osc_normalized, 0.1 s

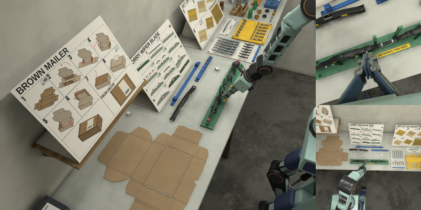R 468 -152 906, 49 -4 -87, -10 -100 -1, 0. Base. Camera 257 858 1926, 35 -58 -73, -89 -45 -7

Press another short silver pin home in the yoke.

[0.000, 0.000, 0.000, 0.000, 0.000, 0.000, 1.00, 0.000, 0.000, 0.000]
